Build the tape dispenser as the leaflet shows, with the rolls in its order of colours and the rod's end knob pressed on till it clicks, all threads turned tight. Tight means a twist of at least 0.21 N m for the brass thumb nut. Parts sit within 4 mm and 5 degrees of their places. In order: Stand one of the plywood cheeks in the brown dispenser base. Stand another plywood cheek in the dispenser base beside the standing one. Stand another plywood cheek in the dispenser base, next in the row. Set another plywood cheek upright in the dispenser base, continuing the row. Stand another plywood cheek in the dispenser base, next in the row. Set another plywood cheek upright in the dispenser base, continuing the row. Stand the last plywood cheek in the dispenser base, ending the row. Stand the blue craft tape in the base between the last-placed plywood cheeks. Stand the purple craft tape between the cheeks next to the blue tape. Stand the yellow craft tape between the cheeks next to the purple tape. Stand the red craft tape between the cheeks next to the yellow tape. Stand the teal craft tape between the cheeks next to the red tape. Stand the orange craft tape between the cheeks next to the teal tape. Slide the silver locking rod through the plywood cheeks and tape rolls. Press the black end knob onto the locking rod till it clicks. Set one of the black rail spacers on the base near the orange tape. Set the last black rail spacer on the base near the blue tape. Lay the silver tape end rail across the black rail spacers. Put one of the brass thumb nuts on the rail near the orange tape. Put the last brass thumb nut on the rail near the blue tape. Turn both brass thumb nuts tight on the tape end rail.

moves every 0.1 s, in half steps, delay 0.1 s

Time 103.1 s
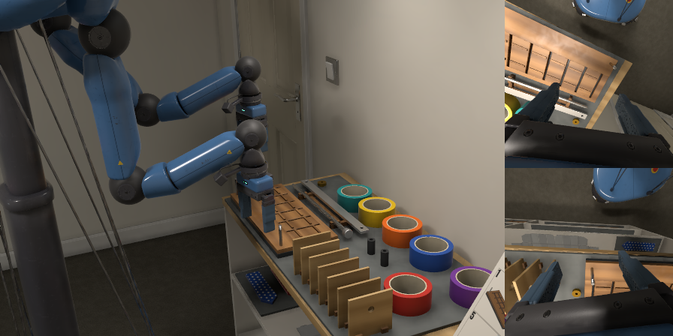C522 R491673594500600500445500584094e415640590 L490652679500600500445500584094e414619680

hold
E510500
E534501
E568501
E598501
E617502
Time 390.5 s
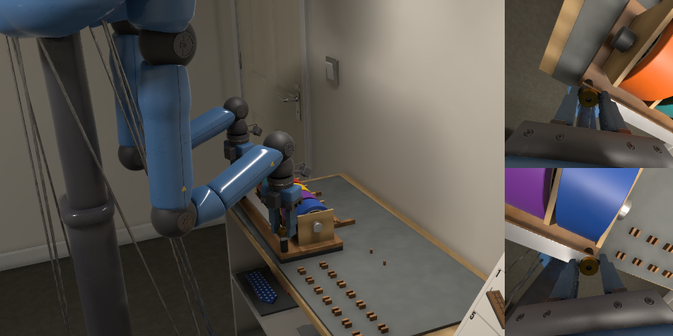C522 R507682595500600500582500443036e448640543 L479682681500600499566499425036e409640646

R500498500500400500500 L500498500502400501500
R500498500500396500500 L500500500502396501500
R500500500500396500500 L500500500500396500500
R500500500500396500500 L500500500500396500500
R500500500500396500500 L500500500500398500500
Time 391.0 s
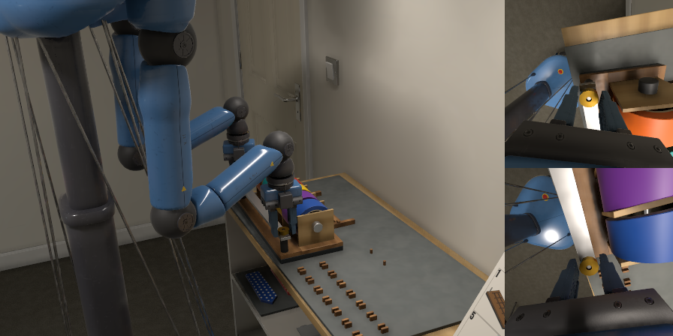C522 R507682595500600500594500533036e448640543 L479682681500600500600500510036e409640646

R500498500500396500500 L500500500500396500500
R500498500500396500500 L500498500500396500500
R500500500500396500500 L500498500500396500500
R500500500500396500500 L500500500500396500500
R500500500500396500500 L500500500500396500500
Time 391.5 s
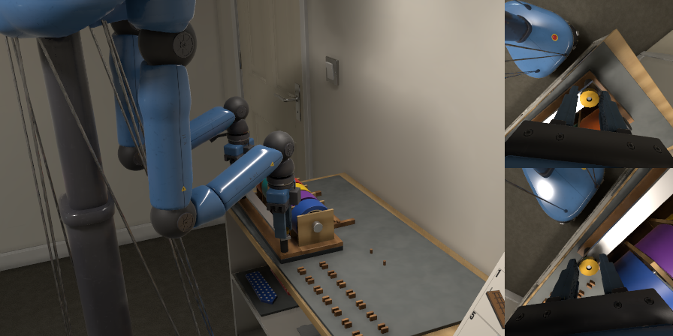C522 R507682595500600501524499597036e448640543 L479682681500600500548500588036e409640646

R500498500500396500500 L500498500500396500500
R500498500498398499500 L500498500500398500500
R500500500498396499500 L500500500500396500500
R500500500500396500500 L498500499500396500500
R500500500500396500500 L500500500500396500500
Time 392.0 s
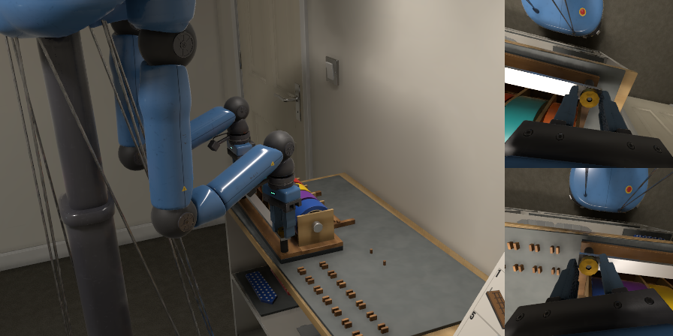C522 R507682595500600500426500567036e448640543 L479682681500600500445500583036e409640646

R499500497500404500500 L500500500500396500500
R499500497500440500500 L500498500500396500500
R500498500 L500498500500404500500
R500498500500496500500 L500500500500440500500
L500500500500478500500
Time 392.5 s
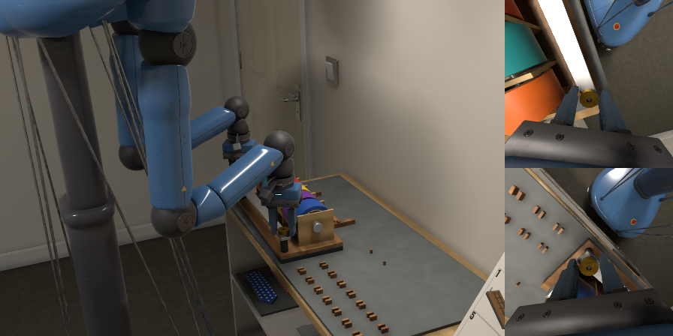C522 R507682595500600500404500527036e448640543 L479682681499600500401499517036e410640646

R500500500
R500500500500502500464 L500500500500502500464
hold
hold
hold
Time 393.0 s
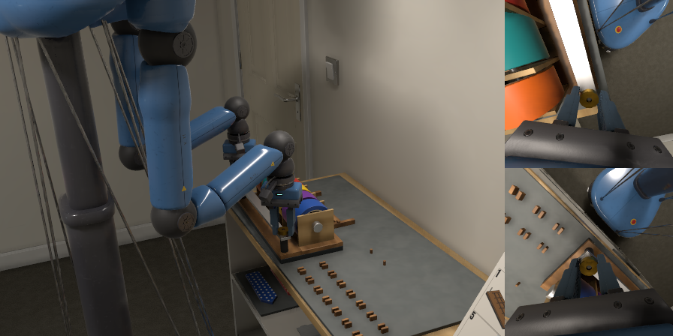C522 R507682595500600500404500527029e448640543 L479682681499600500401499513027e410640646

L500498500
hold
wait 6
R500500500500534500500 L500498500501544498500
R500500500500570500500 L500498500501588498500
R500500500500582500500 L500498500500606500500
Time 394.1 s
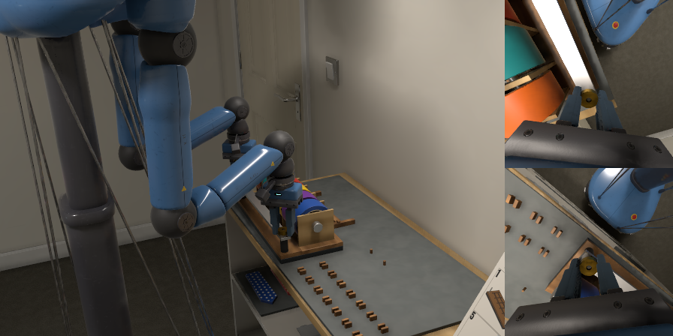C522 R507682595500600500414500551028e448640543 L479682681499600500410499544027e410640646

R500500500500582500500 L500498500500608500500
R500500500500582500500 L500498500500606500500
R500500500500582500500 L500498500500606500500
R500500500500584500500 L500498500500608500500
R500500500500584500500 L500498500500608500500
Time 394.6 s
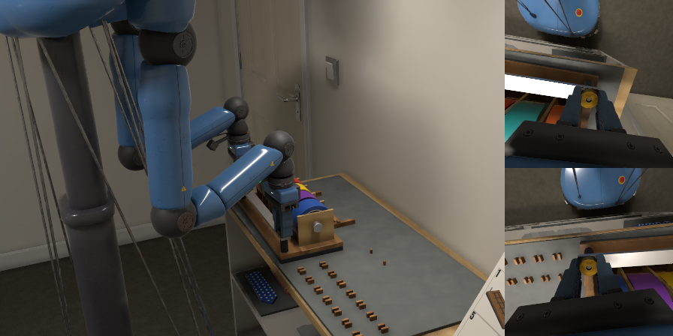C522 R507682595500600500467500594028e448640543 L479682681500600501480499598027e409640646

R500500500500582500500 L500498500500606500500
R500500500500582500500 L500498500500606500500
R500500500500582500500 L501498498500606500500
R501500498500580500500 L501498498500602500500
R501500498500566500500 L501498498500580500500
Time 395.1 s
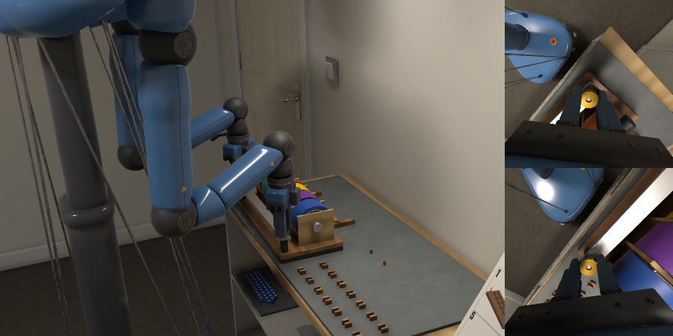C522 R507682595500600500549500587028e448640543 L479682681501600501577499563027e409640646

R501500498500550500500 L501498498500556500500
R501500498500542500500 L501496498500544500500
R501500498500542500500 L501496498500542500500
R501500498500542500500 L501498498500540500500
R501500498500540500500 L501498498500540500500
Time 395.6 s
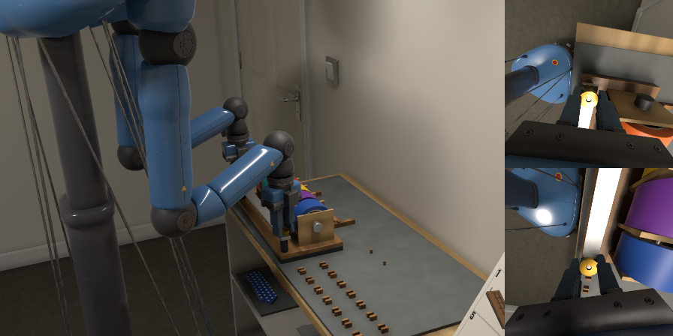C522 R507682595500600500581500558028e448640543 L479682681501600500597499523027e409640646

R501500498500540500500 L501498498500540500500
R501500498500540500500 L501498498499540502500
R500500500500530500500 L501498498500530500500
R500500500500518500500 L501496498500520500500
R500500500500514500500 L501496498500516500500
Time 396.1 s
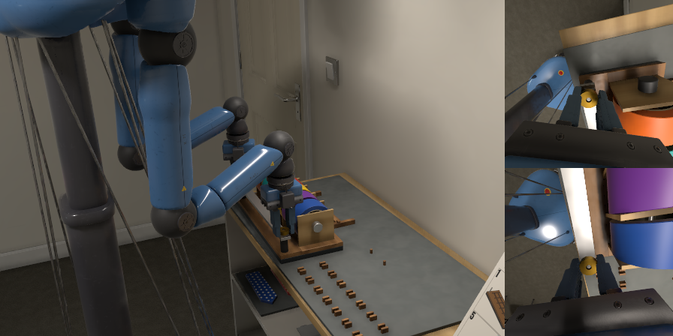C522 R507682595500600500595500532027e448640543 L479682681501600500600499493027e409640646

R500500500500514500500 L501496498500514500500
R500500500500514500500 L501496498500514500500
R500500500500500500500 L500500500500500500500
hold
hold
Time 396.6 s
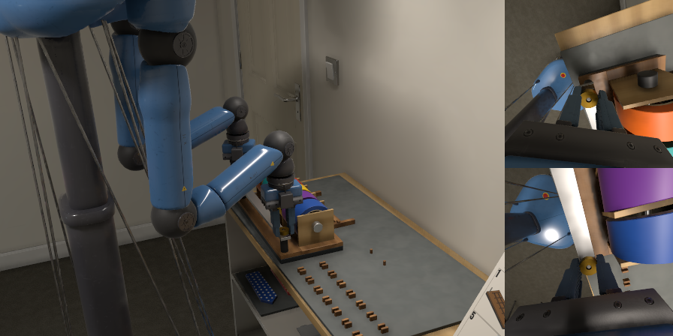C522 R507682595500600500597500526027e449640543 L479682681501600500599499487027e409640646

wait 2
R500500500500500500500 L500500500500500500500
R500500500500508500500 L500500500500508500500
R500500500500516500500 L500500500500516500500
R500500500500514500500 L500500500500514500500
R500500500500508500500 L500500500500508500500
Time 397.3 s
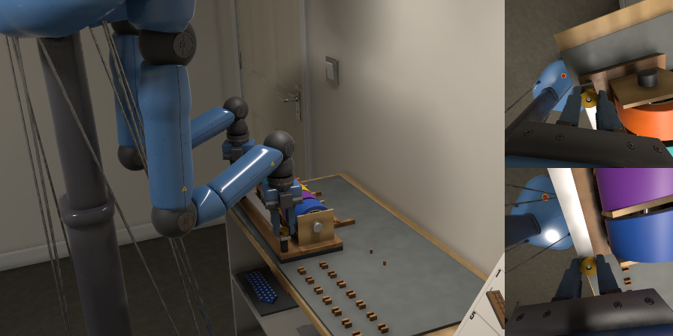C522 R507682595500600500598500520027e449640543 L479682681501600500598499482027e409640646

hold
hold
hold
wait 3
L500502500500512500500
L500502500500520500500
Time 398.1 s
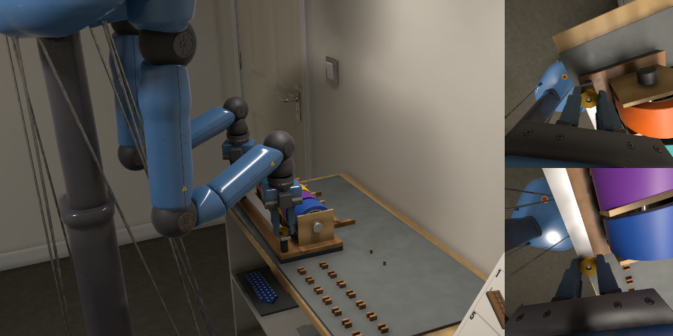C522 R507682595500600500598500519027e449640543 L479682681501600500598499479027e409640646

L500502500500516500500
hold
hold
R500500500500502500513 L500502500500504500513
hold
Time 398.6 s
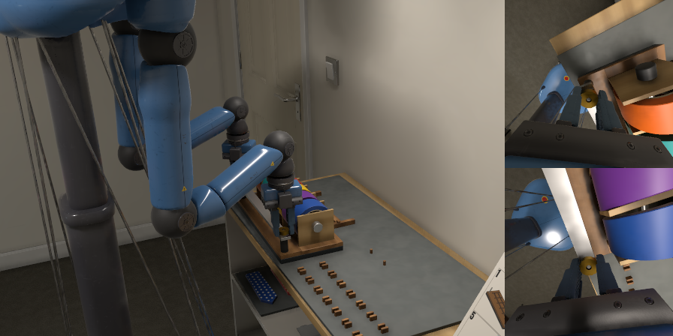C522 R507682595500600500598500519027e448640543 L479682681501600500596500472027e409640646

hold
hold
R500494500 L500496500501502498500
R500474500504500495500 L500480500502502494500
R502450501510500489500 L502460501505500491500
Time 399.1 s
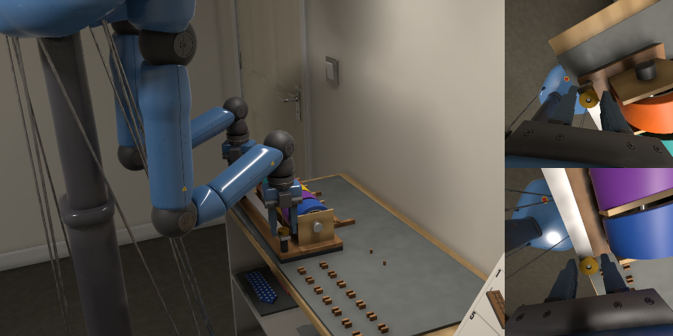C522 R507679595502600501598498518040e448640543 L479681682502600501596498471040e409640646

R503424503514500484500 L504438501509500486500
R505408504518500481500 L502422507511500483500
R505422504515500482500 L494422530513500481500
R503450503512500485500 L488432551514500484500
R503476503 L485436565516500485500
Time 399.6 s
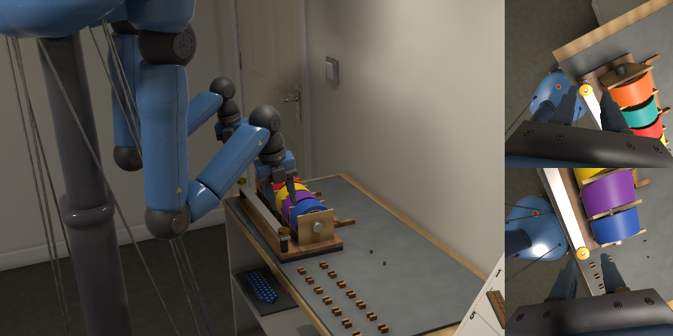C522 R508661595516598514597482517040e446640541 L479663686516598510595487470040e407639644

L484440567517500487500
R502498501500500500500 L487452553514498490500
R500500500 L494468534509498493500
L496484518506500496500
L498494506
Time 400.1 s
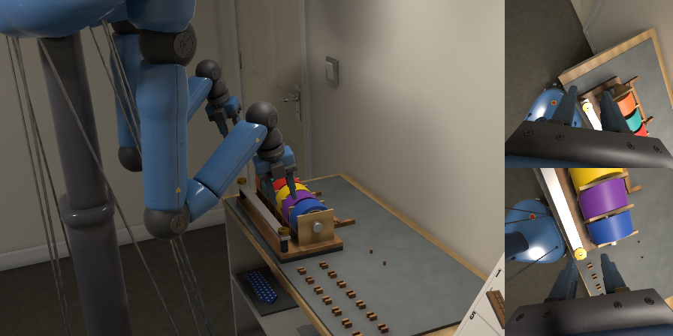C522 R509659596518597515597480516040e445639540 L476651700526594522593481468040e410640643

hold
hold
R498514499496500505500
R496532499492500510500
R497552497488500517500
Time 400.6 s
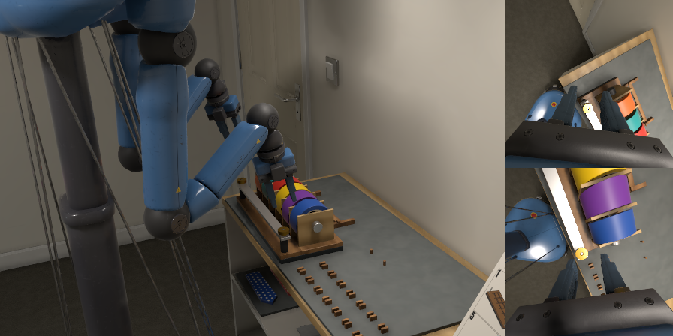C522 R508663596514598512597484517040e446640541 L476650700526594522593482468040e410640643

R495566496484502520500
R495564496485502518500
R497556497486500514500
R498546499493500508500
R498538499
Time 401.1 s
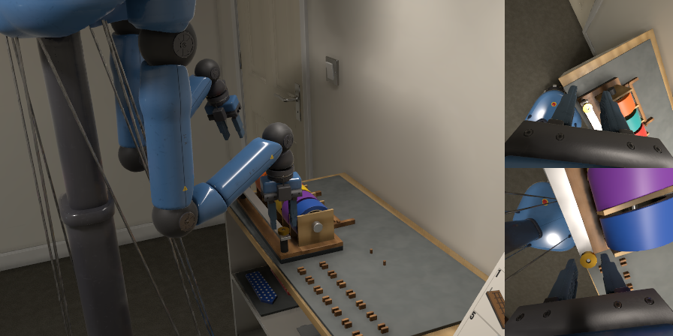C522 R507679595500600500599500517040e449640544 L476651700526594522593482468040e410640643

R498522499
hold
hold
R500498500500500500460
hold
hold
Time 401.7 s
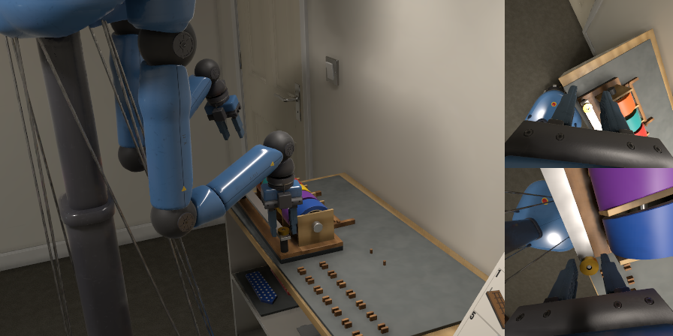C522 R507682595500600500599500517040e448640543 L476650700526594522593482468040e410640643

hold
hold
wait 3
R500500500500506500500
R500500500500510500500
R500500500500514500500
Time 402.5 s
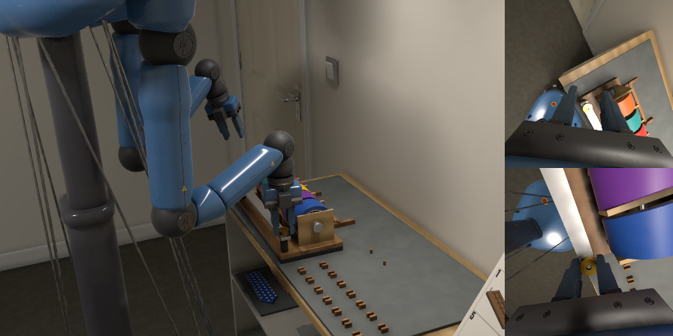C522 R507682595500600500599500515027e448640543 L476650700526594522593482468040e410640643

R500500500500514500500
R500500500500496500500
hold
hold
hold
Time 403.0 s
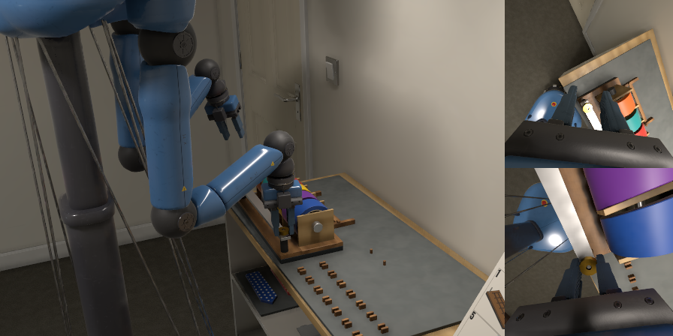C522 R507682595500600500599500513027e448640543 L476651700526594522593482468040e410640643

hold
R500500500500512500500
R500500500500524500500
R500500500500522500500
hold
hold
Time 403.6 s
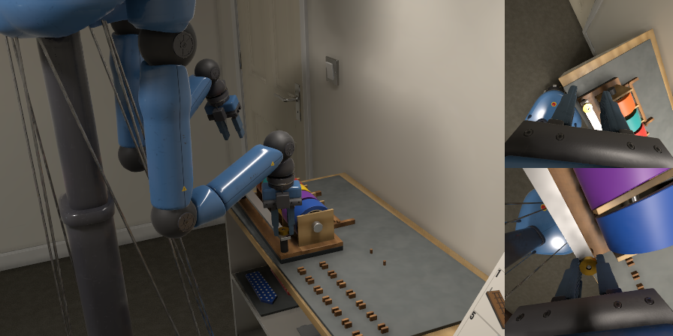C522 R507682595500600500600500503027e448640543 L476650700526594522593482468040e410640643

R500500500500504500513
hold
hold
hold
hold
hold
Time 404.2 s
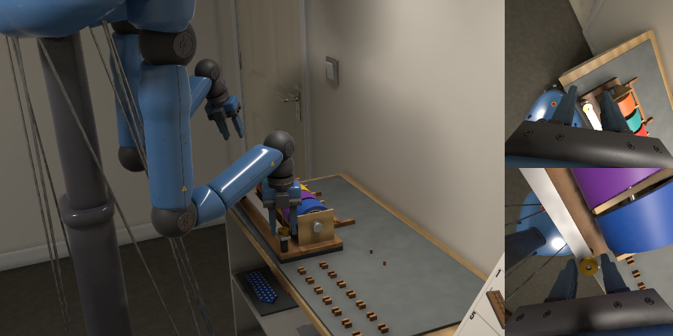C522 R507682595500600500600500501040e448640543 L476651700526594522593482468040e410640643

R500496500
R500480500503500497500
R502458501507500492500
R504438501511500487500
R504426499512498483500
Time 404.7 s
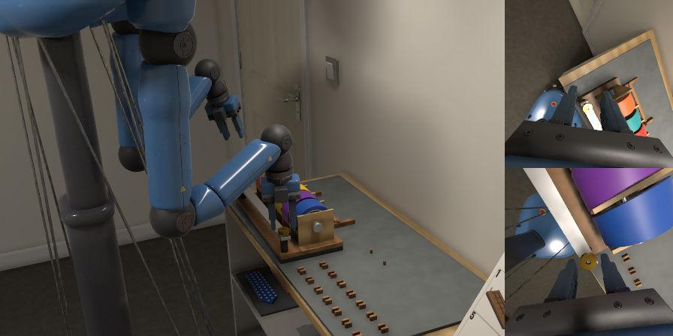C522 R508675595504600504600496501040e448640543 L476651700526594522593482468040e410640643

R508434490510490484500
R511446476505480485500
R515450469502476484500
R516454468502476482500
R512464472501480485500
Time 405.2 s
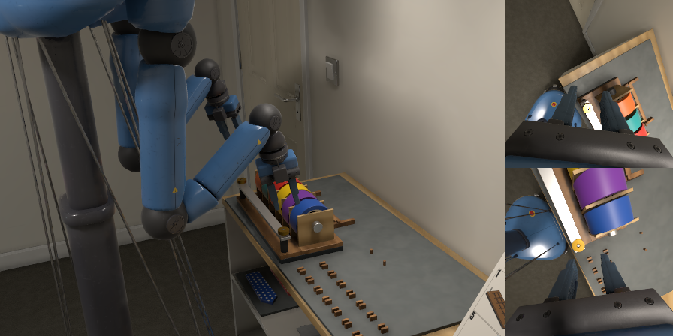C522 R511658589520597514596478517040e443639540 L476651700526594522593482468040e410640643

R507474481500484489500
R503486491
hold
hold
hold
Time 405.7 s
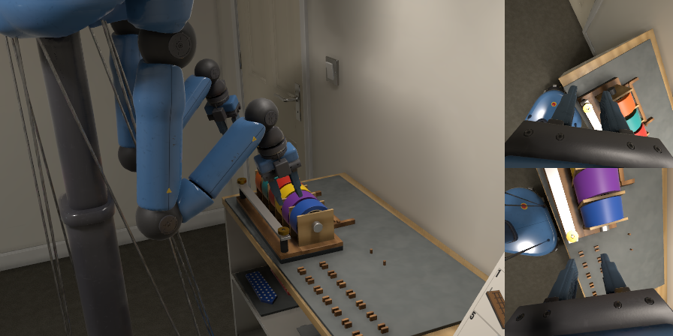C522 R512654586523596515594474524040e441639540 L476650700526594522593482468040e410640643

hold
hold
hold
hold
hold
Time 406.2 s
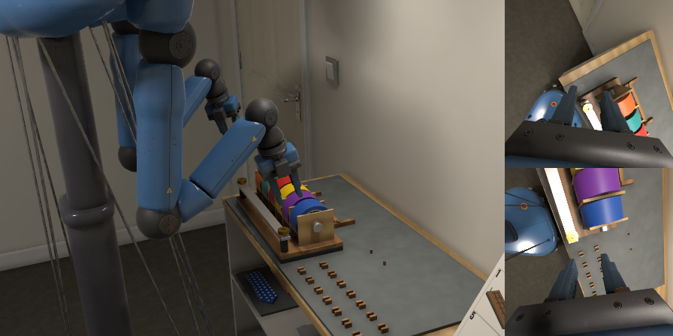C522 R512654586523596515594474524040e441639540 L476650700526594522593482468040e410640643

hold
hold
hold
hold
hold
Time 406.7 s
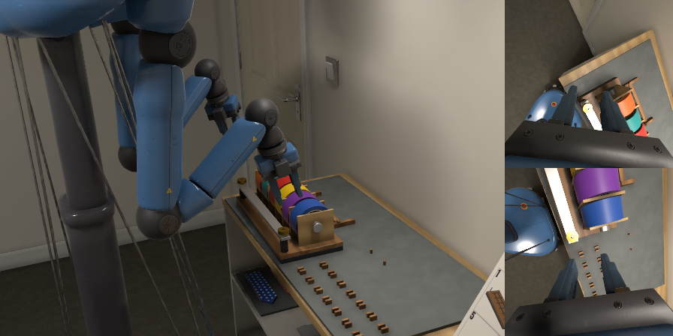C522 R512654586523596515594474524040e441639540 L476651700526594522593482468040e410640643

done
